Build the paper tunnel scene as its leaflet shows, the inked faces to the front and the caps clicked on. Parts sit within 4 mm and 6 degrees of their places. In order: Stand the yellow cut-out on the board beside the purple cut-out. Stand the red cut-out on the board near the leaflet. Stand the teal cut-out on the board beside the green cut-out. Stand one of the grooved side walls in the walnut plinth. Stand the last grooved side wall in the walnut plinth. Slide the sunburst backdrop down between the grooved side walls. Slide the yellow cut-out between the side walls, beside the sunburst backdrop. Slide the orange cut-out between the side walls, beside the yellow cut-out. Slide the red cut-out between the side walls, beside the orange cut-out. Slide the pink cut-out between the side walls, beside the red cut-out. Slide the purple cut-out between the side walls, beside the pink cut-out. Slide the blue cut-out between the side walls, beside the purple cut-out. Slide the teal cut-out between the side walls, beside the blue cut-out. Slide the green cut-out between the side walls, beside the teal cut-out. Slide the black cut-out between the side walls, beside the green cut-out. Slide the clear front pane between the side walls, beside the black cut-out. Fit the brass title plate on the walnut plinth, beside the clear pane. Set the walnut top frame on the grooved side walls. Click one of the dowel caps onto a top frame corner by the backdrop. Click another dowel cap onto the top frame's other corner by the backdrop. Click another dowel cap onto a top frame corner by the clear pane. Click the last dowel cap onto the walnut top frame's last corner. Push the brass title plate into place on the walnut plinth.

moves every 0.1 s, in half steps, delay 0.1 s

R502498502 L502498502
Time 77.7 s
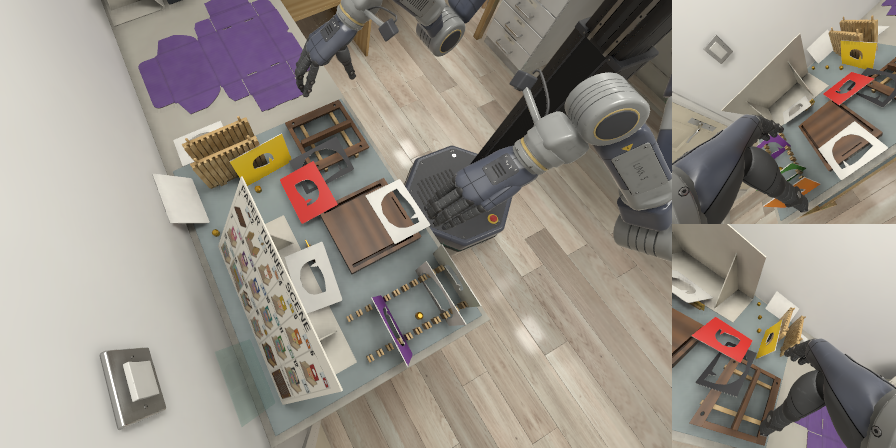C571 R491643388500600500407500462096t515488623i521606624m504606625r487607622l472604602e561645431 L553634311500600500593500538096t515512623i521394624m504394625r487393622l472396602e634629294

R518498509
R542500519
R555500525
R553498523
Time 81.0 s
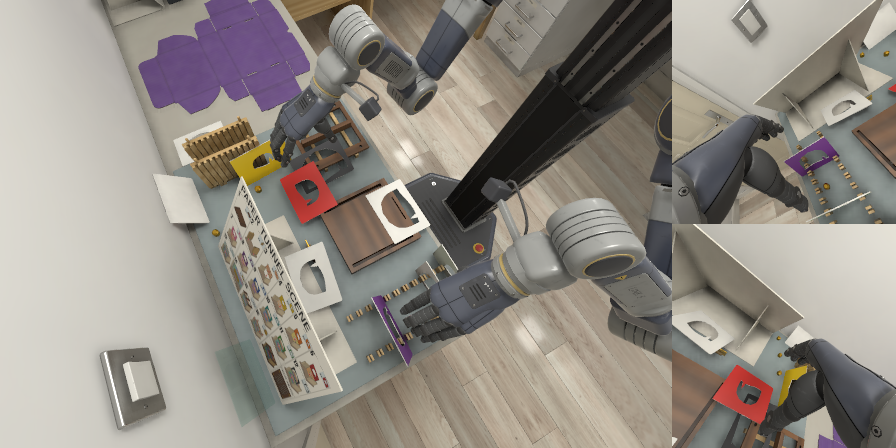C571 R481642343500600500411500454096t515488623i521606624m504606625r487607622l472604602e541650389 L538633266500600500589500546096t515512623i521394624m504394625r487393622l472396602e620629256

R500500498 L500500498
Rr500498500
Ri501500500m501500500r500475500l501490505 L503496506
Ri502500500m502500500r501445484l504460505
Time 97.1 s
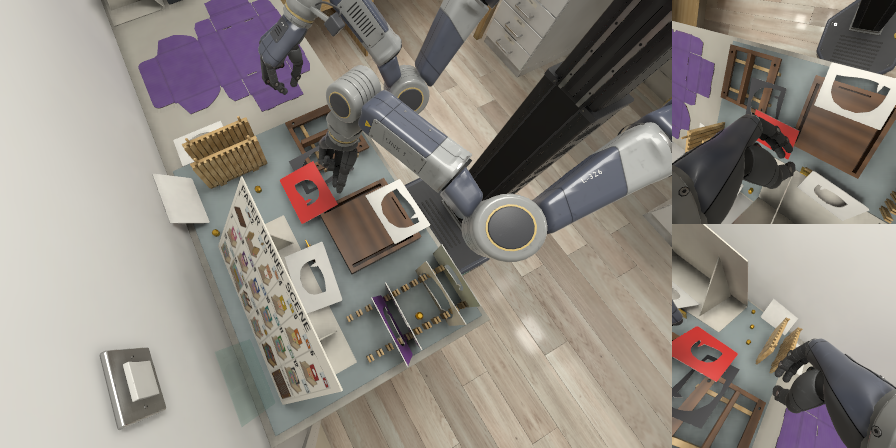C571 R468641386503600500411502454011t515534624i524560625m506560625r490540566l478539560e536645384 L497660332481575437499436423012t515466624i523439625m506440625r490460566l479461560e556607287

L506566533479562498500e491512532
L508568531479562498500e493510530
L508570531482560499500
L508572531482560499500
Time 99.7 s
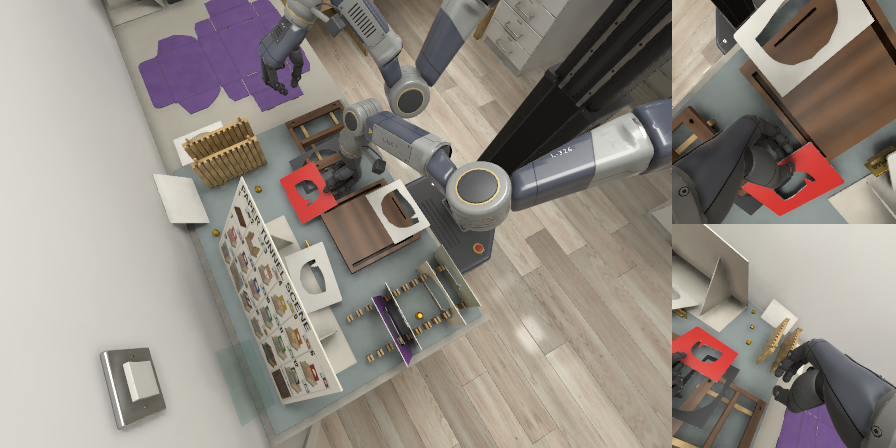C571 R468641385503600500411502454011t515534624i524560625m506560625r490540566l478539560e537645383 L491692343430560461445420477012t515466624i523439625m506440625r490460566l479461560e554616304

Le496494503
hold
hold
Lt500496500i500503500m500504500
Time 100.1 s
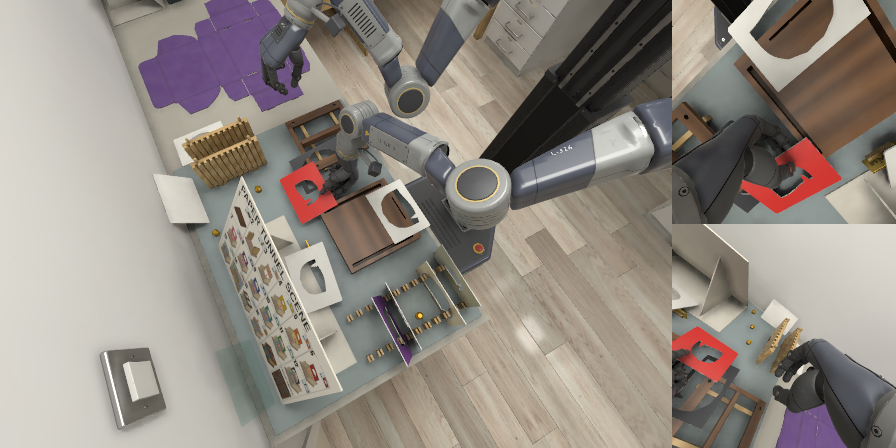C571 R468641385503600500411502454011t515534624i524560625m506560625r490540566l478539560e537645383 L489692342430559461445420477012t515466624i523439625m506440625r490460566l479461560e554615304

Lt500495500i500504500m500505500
Li500504500m500505500
Lt500496500i500504500m500505500
Lt500496500i500504500m500505500
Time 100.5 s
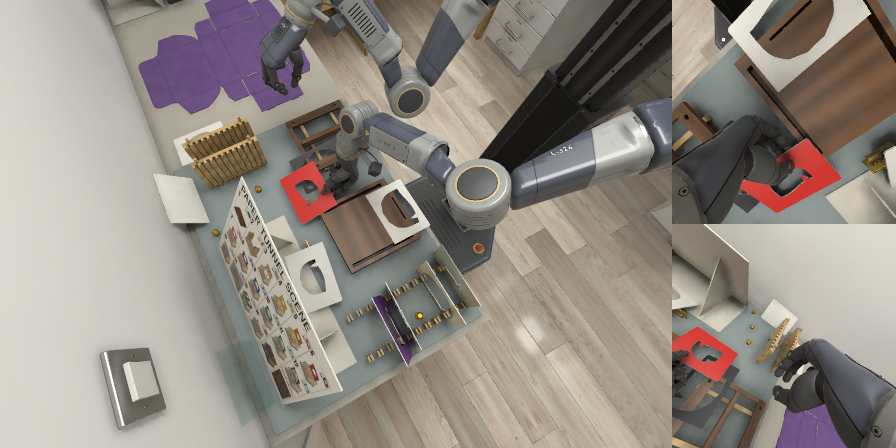C571 R468641385503600500411502454011t515534624i524560625m506560625r490540566l478539560e537645383 L489692342430560461445420477003t515462624i523443625m506444625r490460566l479461560e554615304

Lt500501500i500505500m500501500
Lt500498499i500501500m500502499
Lt501487496i499504498m500506497r500500498l500500499
Lt502478491i498507496m499510495r500500497l500500497
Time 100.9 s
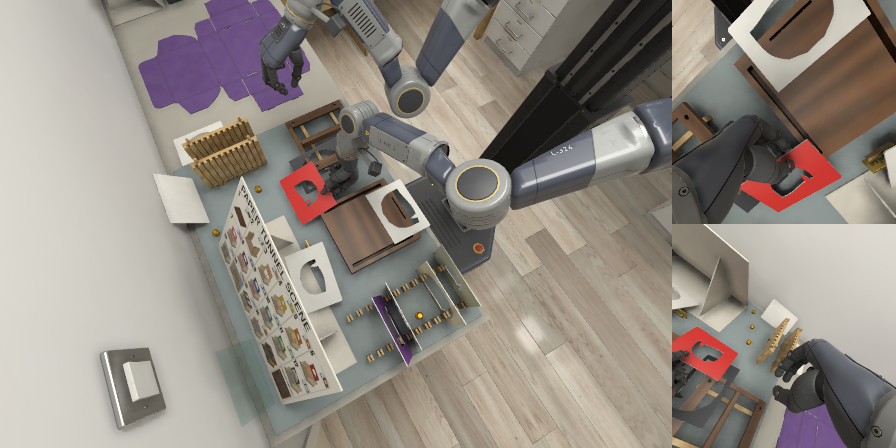C571 R468641385503600500411502454011t515534624i524560625m506560625r490540566l478539560e537645383 L489692342430559461445420477001t515463625i524447626m506447626r490460566l479461560e554615304

Lt503473488i497511495m499513493l501500497
Lt503475489r500500497
Lr500500497l501499498
Ll500500498
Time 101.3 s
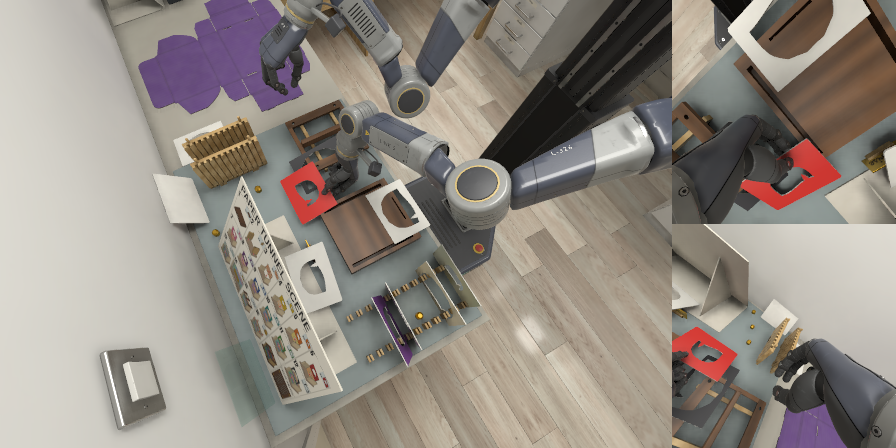C571 R468641385503600500411502454011t515534624i524560625m506560625r490540566l478539560e537645383 L489692342430559461445420477000t516459624i523447625m509447625r490460563l479461557e554615304

Lr500500497l500500498
Lm496513492l500500498
L504498499t503476489r500500497l500499498
L504486499
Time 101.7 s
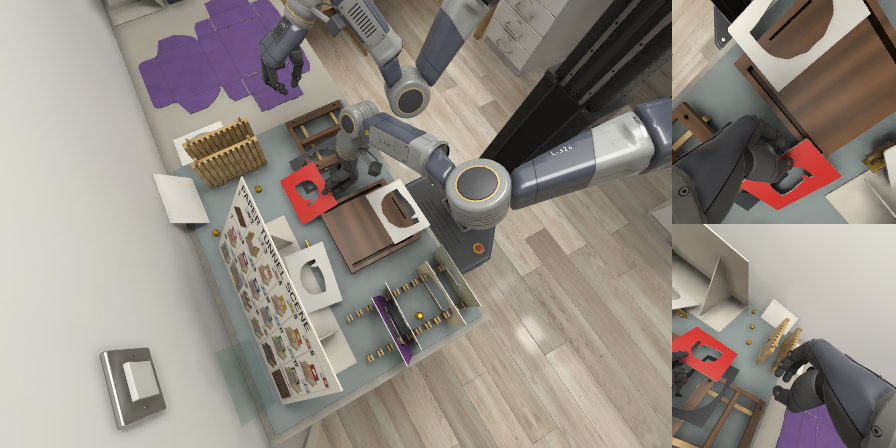C571 R468641385503600500411502454011t515534624i524560625m506560625r490540566l478539560e537645383 L489692342430559461445420477000t516459624i523447625m509447625r491460560l479460554e554615304

L502470500r499499498l500499498
L502454500500500500500
L502448500
L502450500i499510496m497512494r500499499l500499499
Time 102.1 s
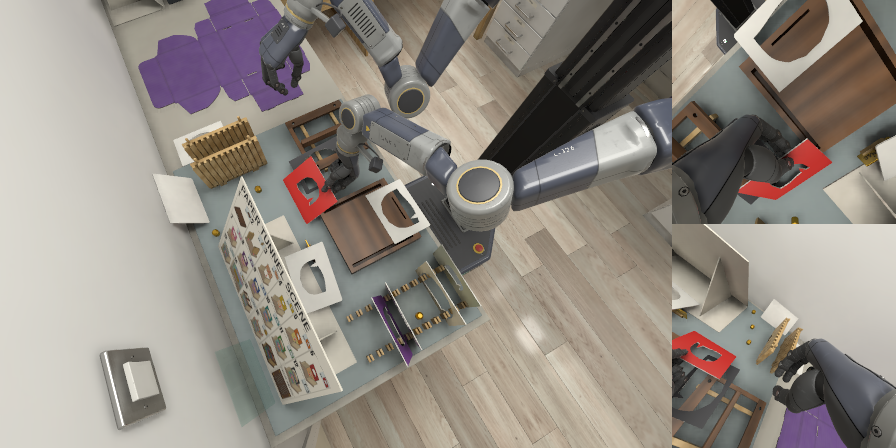C571 R468641385503600500411502454011t515534624i524560625m506560625r490540566l478539560e537645383 L489687343430559461445420477000t516459624i522447625m509448624r490459557l478459552e553613302

L502460500
L502476498
Li498509496m496512493r500498499
hold
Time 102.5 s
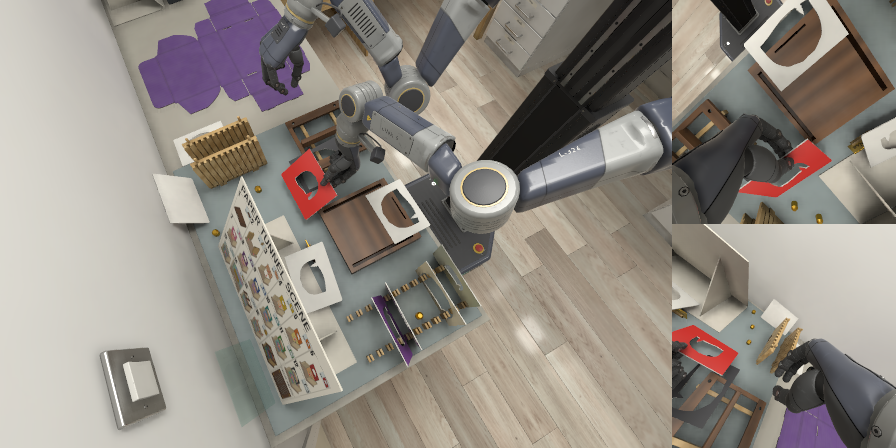C571 R468641385503600500411502454011t515534624i524560625m506560625r490540566l478539560e537645383 L489679343430559461445420477000t516459624i524448625m509448625r490458556l478458551e552610300

hold
L505472491503492504500m499511494
L507440481507482505500e499472470
L507412470513472506500e501462457
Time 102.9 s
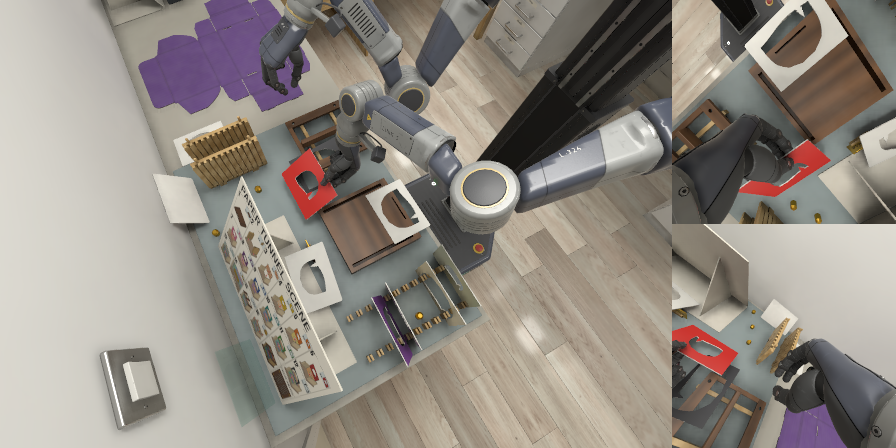C571 R468641385503600500411502454011t515534624i524560625m506560625r490540566l478539560e537645383 L489676342430559460446420476000t516459624i524448625m506448625r490457555l478458551e552609299

L509398462516464507500e506462452
L510394454518454511500e513468447
L511404445522446512500e517474446
L510440439525442514500e525492445
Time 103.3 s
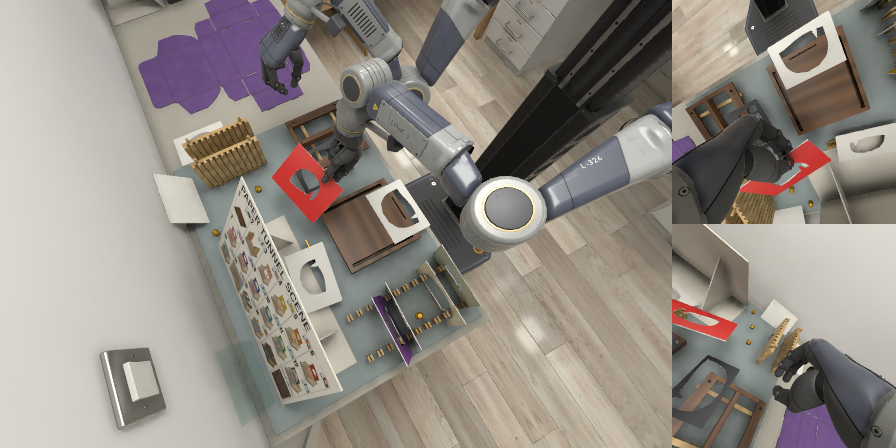C571 R468641385503600500411502454011t515534624i524560625m506560625r490540566l478539560e537645383 L491656334439561449460421454000t516459624i524448625m508448625r490457555l478458551e554601289

L509474437525438516500e531506446
L511492435525436516500
L511496435525438514500
L510498433525438514500
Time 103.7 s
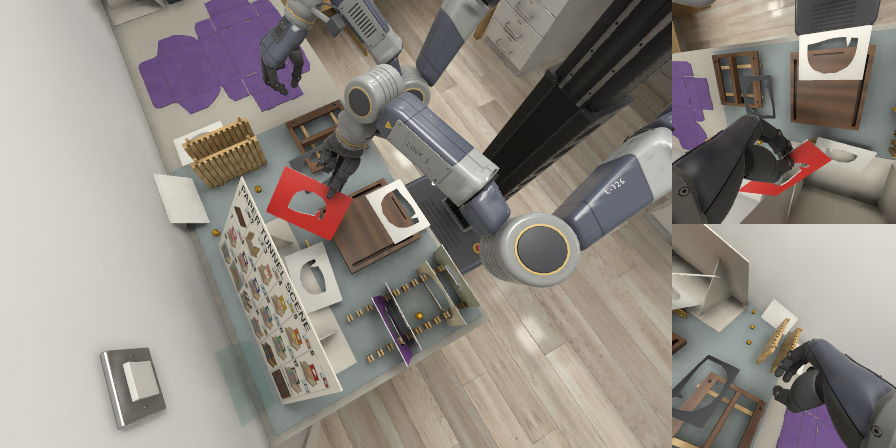C571 R468641385503600500411503454011t515534624i524560625m506560625r490540566l478539560e537645383 L493648320458566438496430428000t516459624i524448625m508448625r490457555l478458551e560601277

L512498433525438516500
L512496433525438516500
L510496433527438515500
L510496433527438515500e547524467
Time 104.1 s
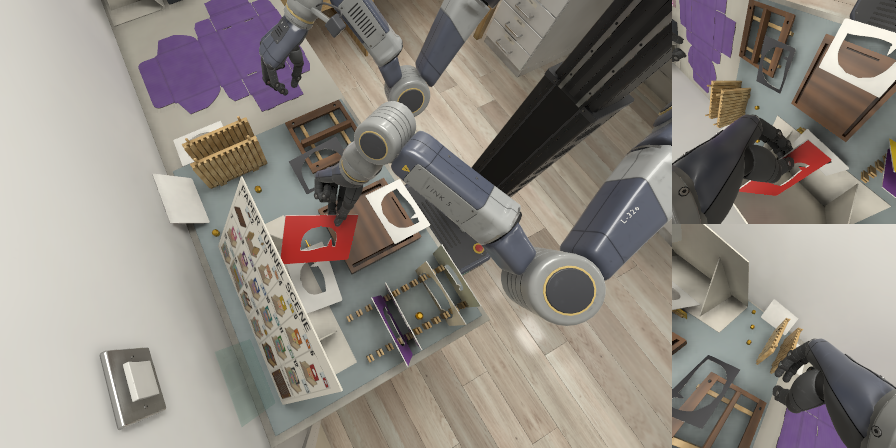C571 R468641385503600500411502454011t515534624i524560625m506560625r490540566l478539560e537645383 L496648305480575437538447424000t516459624i524448625m508448625r490457555l478458551e570608267

L512498431525438514500
L512496431525438514500
L512496431525438516500
L512496431525438516500
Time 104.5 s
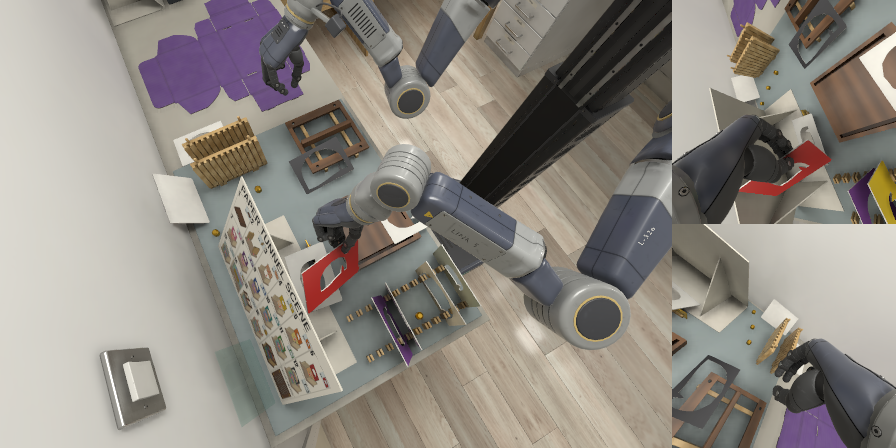C571 R468641385503600500411502454011t515534624i524560625m506560625r490540566l478539560e537645383 L499648290499586449575467443000t516459624i524448625m508448625r490457555l478458551e580614261

L514498430527438514500
L514498430527438514500e541524491
L514500430525438516500e539522493
L514510430525438516500
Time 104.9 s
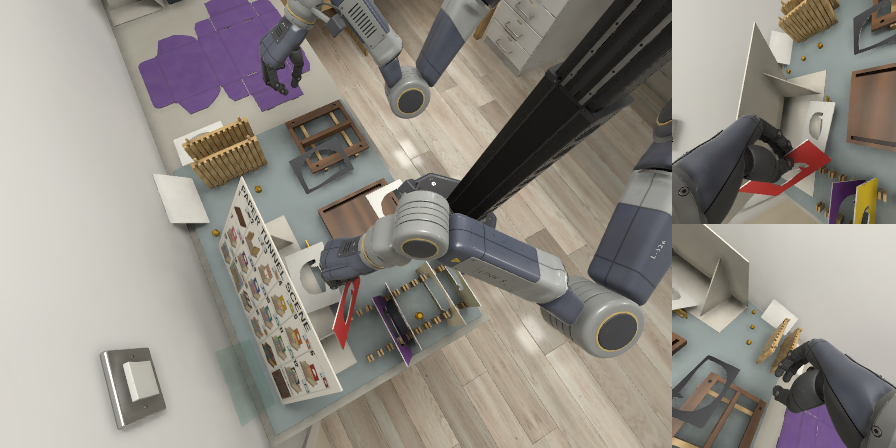C571 R468641385503600500411502454011t515534624i524560625m506560625r490540566l478539560e537645383 L501648275509595470597485480000t516459624i524448625m508448625r490457555l478458551e590620258

L516524430525440514500
L515540434522442512500
L514552441521448513500
L511554459516462509500
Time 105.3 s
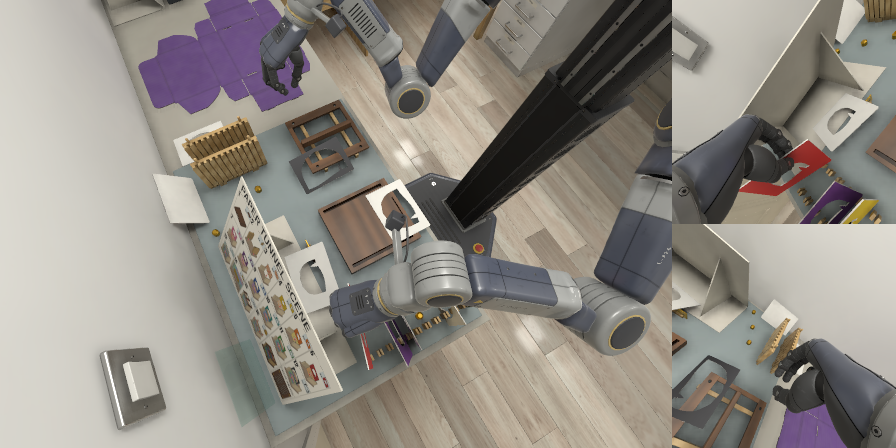C571 R468641385503600500411502454011t515534624i524560625m506560625r490540566l478539560e537645383 L504653261507599493597495523000t516459624i524448625m508448625r490457555l478458551e598628260

L506546479507478505500
L503526493502492502500t503475488
L502508500
hold
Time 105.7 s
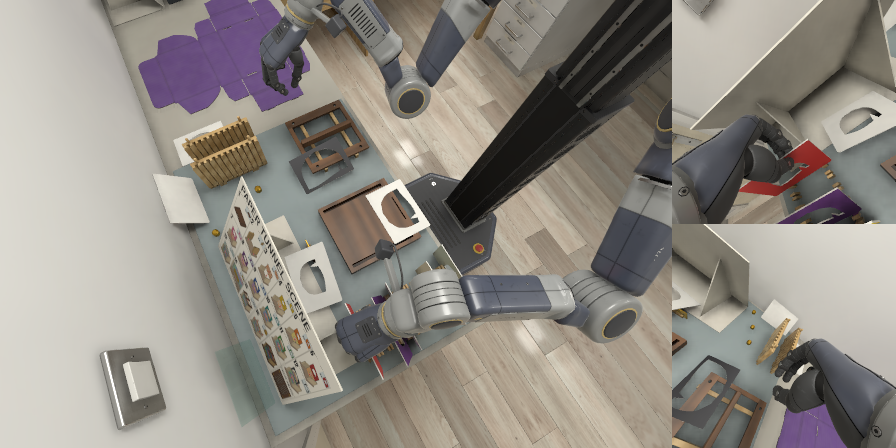C571 R468641385503600500411502454011t515534624i524560625m506560625r490540566l478539560e537645383 L505663255503600502591497541000t516459624i524448625m508448625r490457555l478458551e603634263

hold
hold
hold
L501498504
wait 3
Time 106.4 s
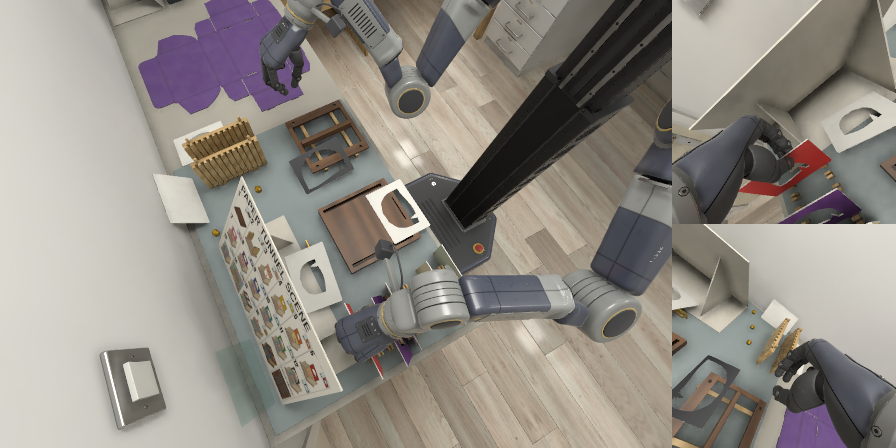C571 R468641385503600500411502454011t515534624i524560625m506560625r490540566l478539560e537645383 L505663255503600502591497541000t516459624i524447625m508448625r490457555l478458551e603634263

L502518502e502502500
L503538504500498498500e505508505
L502546502e506512511
L502542502e506514513
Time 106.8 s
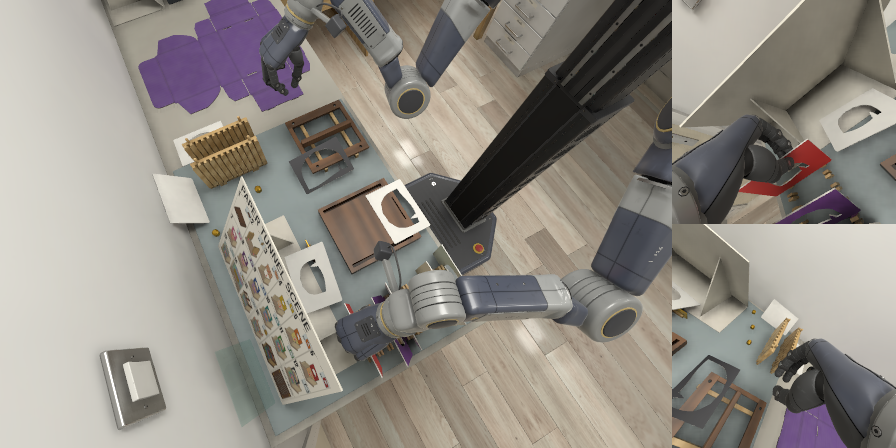C571 R468641385503600500411503454011t515534624i524560625m506560625r490540566l478539560e537645383 L505667256504600502591496541000t516459624i524447625m508448625r490457555l478458551e603635264

L502536502e506512509
L502528502
hold
L502502502
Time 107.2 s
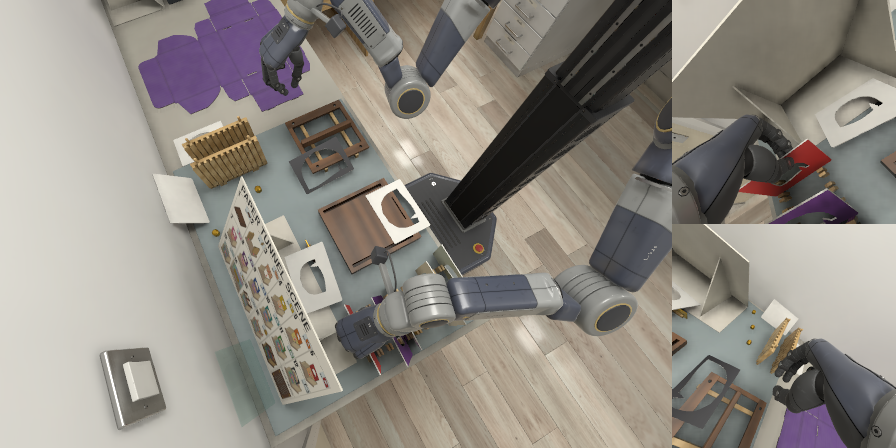C571 R468641385503600500411502454011t515534624i524560625m506560625r490540566l478539560e537645383 L505675256504600502591496542000t516459624i524447625m508448625r490457555l478458551e604638266

hold
hold
Rt500495500i500504500m500504500 Lt503481492i498506497m498509495
Lt501493498i499502499m499503499
Lt500501500i500499500m500499500
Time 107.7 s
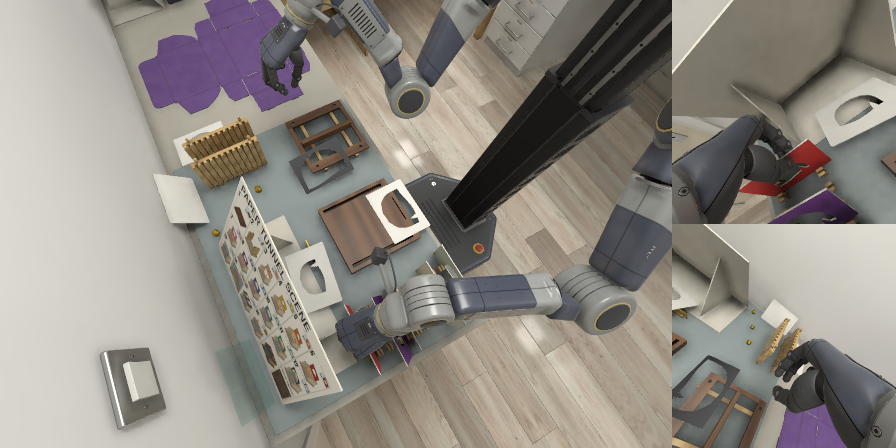C571 R468641385503600500411502454013t515533624i524561625m506561625r490540566l478539560e537645383 L505675256504600501591496542000t517459624i524447625m508448625r490457555l478458551e605638266

R506502499498498500500 L500494502t500502500i500498500m500498500
R525516493491492506500 L500476502t500503500i500497500m500497500
R547534488482482511500 L500458502t500503500i500496500m500496500
R570550481472472515500 L502452502t499504500i500496500m500494500r500502504l500502503
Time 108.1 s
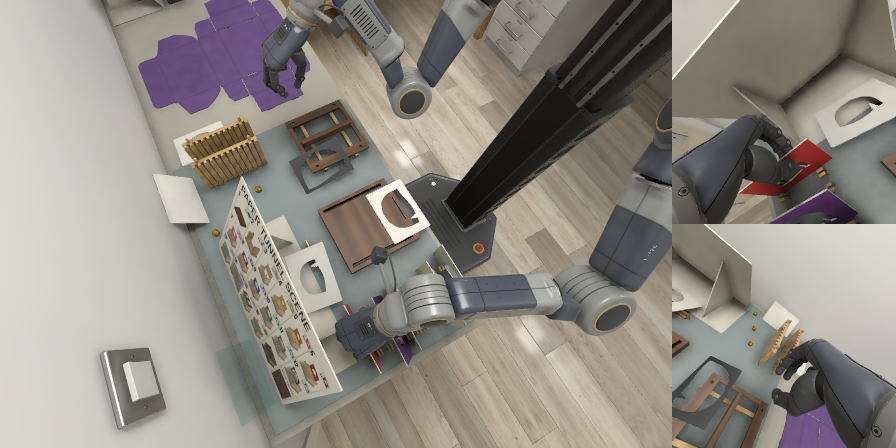C571 R470643384501600497412500452020t515529624i524564625m506564625r490540566l478539560e540647384 L505674256504600502591496542002t517462624i524445625m508446625r490457555l478458551e604637266

R583558477467468518500 L502454502m499495500l500501503
R581558477467468520500e638546581 L502470502t499502500i500498501r500502507l501502506
R574554481469470518500 Lm499499500r500500504l500501503
R570552481471470517500 Lm499500500r500500502l500500503
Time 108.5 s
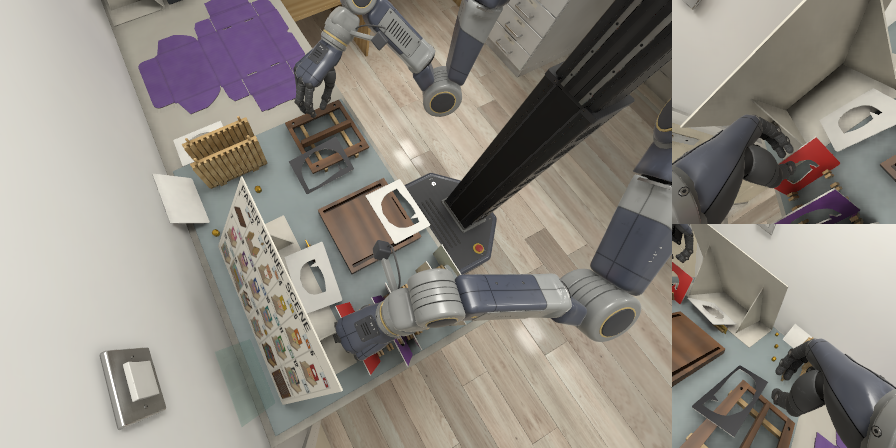C571 R484653379492597478424480438020t515529624i524564625m506564625r490540566l478539560e565659397 L505665256504600501591496542010t516466624i524441625m507440625r490459559l478459554e603635264

R573558479469468518500e623486632 Li499500500r500500502l500500502
R581564475465466518500e610468606
R589570474461464519500 Lr500500502
R593574473459462520500 Lr500500502l501500501
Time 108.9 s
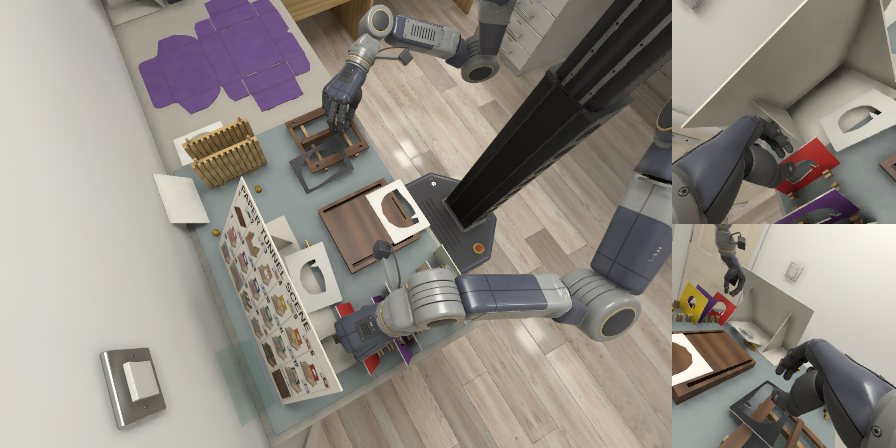C571 R501666372487586451448452429020t515529624i524564625m506564625r490540566l478539560e592657424 L505665256504600502591496542011t515466624i524440626m506440625r490459564l478460558e602635264

R592576471459462521500
R590574470459462523500 Lr500501501
R586570470461462523500 Ll500501501
R580566471463464521500
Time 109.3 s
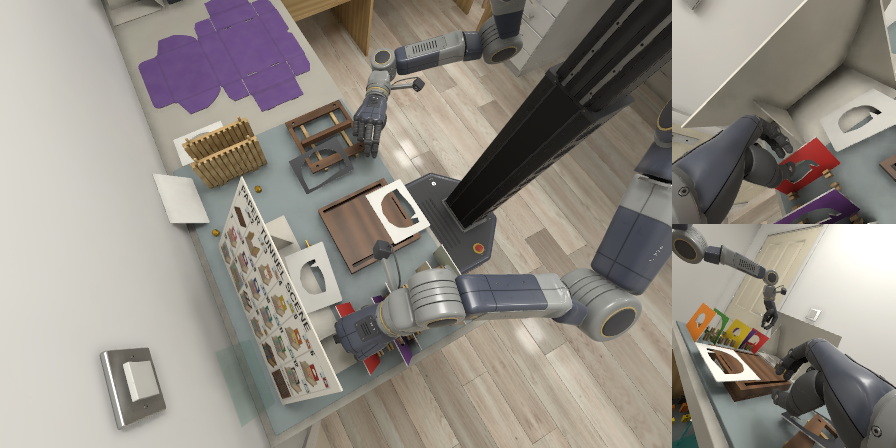C571 R522682365493566426478426436020t515529624i524564625m506564625r490540566l478539560e601652430 L505665256504600502591496542011t515466624i523440626m506440625r490459566l479460559e602635264

R567552476471470517500
R547534481480478512500
R527518489489486506500
R511506496
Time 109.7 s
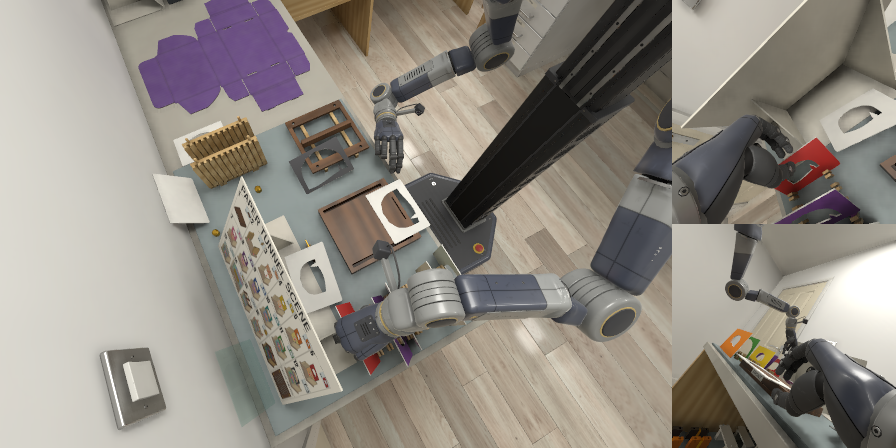C571 R536693359502548412500412452020t515529624i524564625m506564625r490540566l478539560e596655427 L505665256504600501591496542011t515466624i523440626m506440625r490460566l479461560e602635264

hold
hold
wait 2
R500500502
R498502502
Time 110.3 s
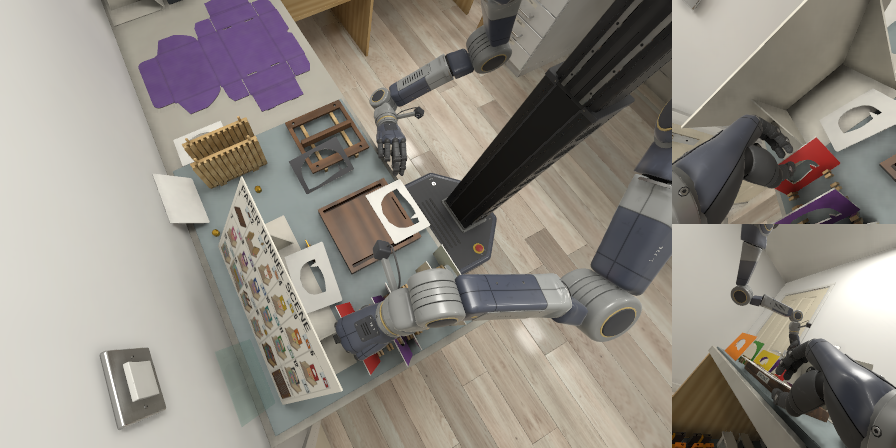C571 R537694359504547412502412453020t515529624i524564625m506564625r490540566l478539560e595655427 L505665256504600502591496542011t515466624i523440626m506440625r490460566l479461560e602635264

hold
hold
hold
R503498485
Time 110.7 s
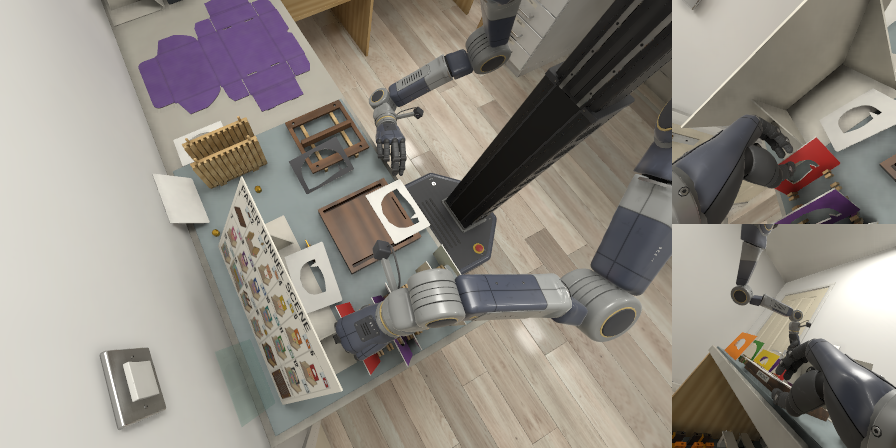C571 R537694359504547412502412453020t515529624i524564625m506564625r490540566l478539560e594655426 L505665256504600502591496542011t515466624i523440626m506440625r490460566l479461560e602635264

R507498468500502502500
R506498466
R503498473
R502498475
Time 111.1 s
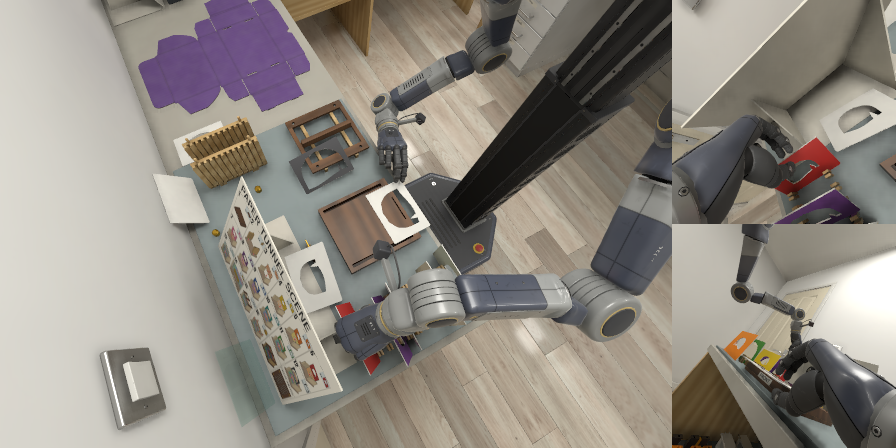C571 R538694353503547412502412453020t515529624i524564625m506564625r490540566l478539560e595655427 L505665256504600502591496542011t515466624i523440626m506440625r490460566l479461560e602635264

R502500477
R502500487
R501500496502500500500
hold
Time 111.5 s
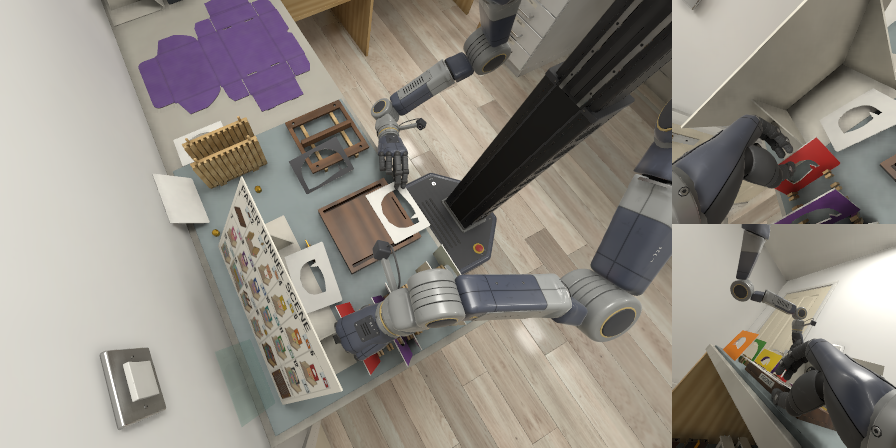C571 R538694349503547412502412453020t515529624i524564625m506564625r490540566l478539560e594656426 L505665256504600502591496542011t515466624i523440626m506440625r490460566l479461560e602635264

R502498502
Rt500503500i500496500m500496500
Rt500504500i500495500m500495500
Ri500495500m500495500
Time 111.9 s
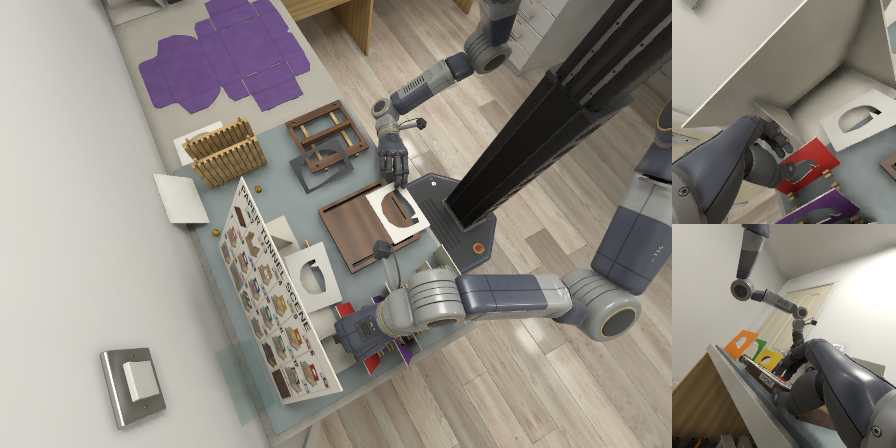C571 R538694349503548412502412452016t515530624i524562625m506562625r490540566l478539560e594655426 L505665256504600502591496542011t515466624i523440626m506440625r490460566l479461560e602635264

Rt500503501i500495500m500495500
Rt500503501i500495500m500495500
Rt500504500i500495500m500495500
Rt500506500i500494500m500495500
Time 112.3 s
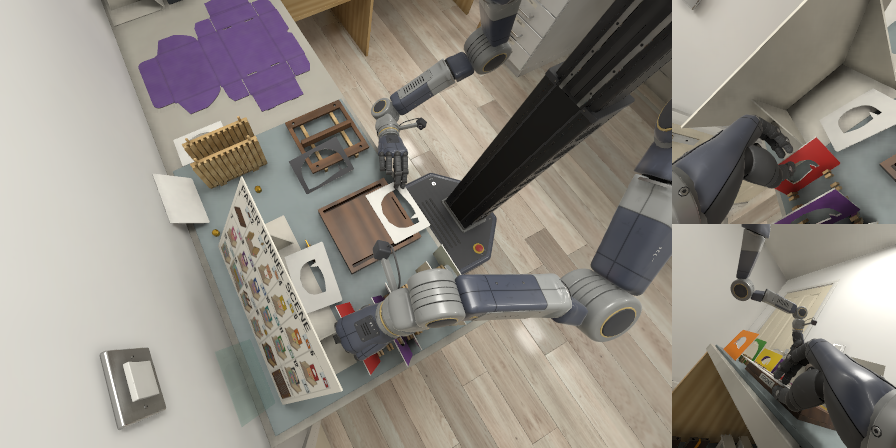C571 R538694349503548412502412452006t515534625i524556626m506556626r490540566l478539560e594655426 L505665256504600502591496542011t515466624i523440626m506440625r490460566l479461560e602635264

Rt500504500m500499500
Rt501510497i498495498m500496497r500500499l501500499
Rt502520492i497491495m499491494r500500497l501500497
Rt503526488i496487493m499488493
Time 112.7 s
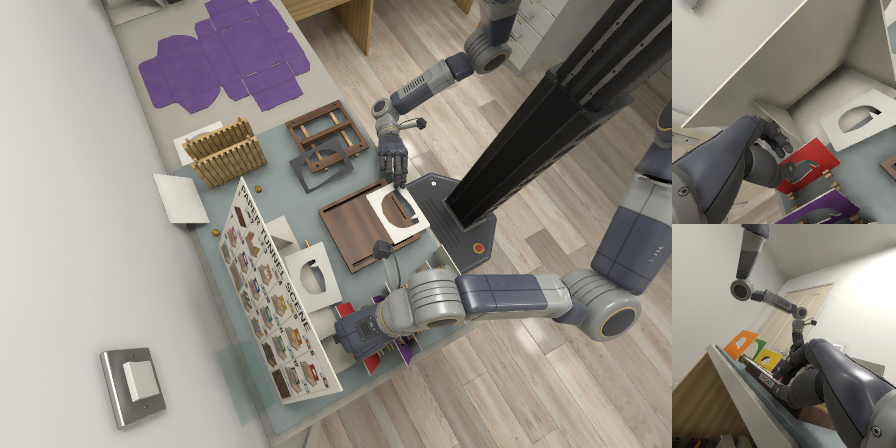C571 R538694349503548412502412452002t516537625i524554626m506554625r490540566l479539559e594655426 L505665256504600501591496542011t515466624i523440626m506440625r490460566l479461560e602635264

Rt502523490r500500497l501500497
Rm499487494r500500497
Rr500500497l500500498
Ri498488495r500500497l500500498
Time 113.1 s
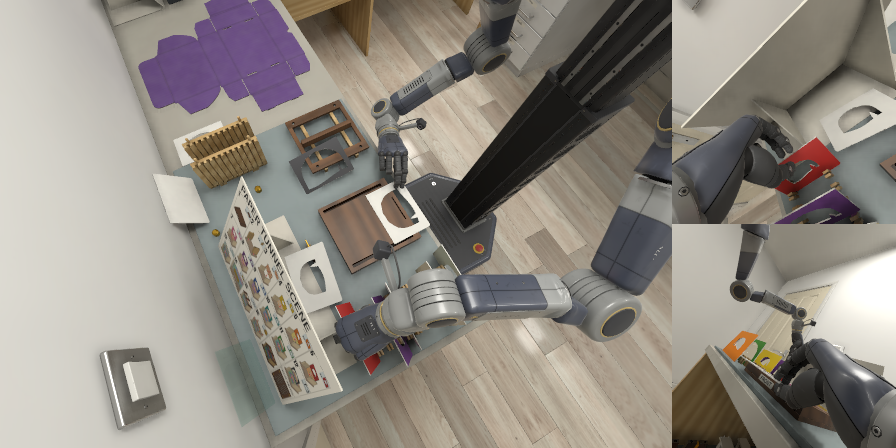C571 R538694349503547412502412453000t515539624i523553625m506554625r490540562l479539556e594656426 L505665256504600502591496542011t515466624i523440626m506440625r490460566l479461560e602635264

R502500502
R500484502500500500500r500501497l500501498
R500466500
R502448500
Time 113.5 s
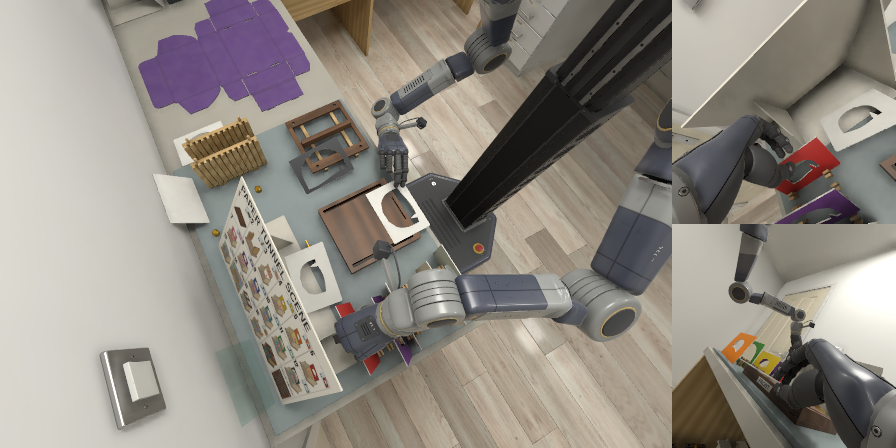C571 R538692349503546411502411454000t515540624i524553625m506554625r490540559l479540553e594655426 L505665256504600502591496542011t515466624i523440626m506440625r490460566l479461560e602635264

R502434502t503521491r500501499l500501498
R502426502e521486525
R502424502
R500436502m500490494r499501499
